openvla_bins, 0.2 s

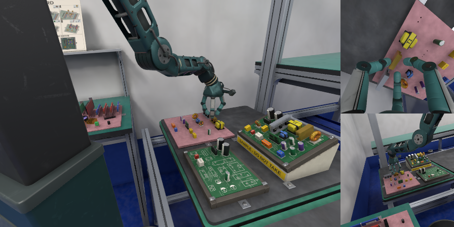R 206 0 783, 6 92 39, -96 16 -21, 34, tips 0 -25 152, 22 13 153, -22 13 152. Base. Camera 334, -6 -91 -40

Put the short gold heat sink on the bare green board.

128 128 128 128 128 128 58 128 128 128 128 128 128 128 128 128 128 128 128
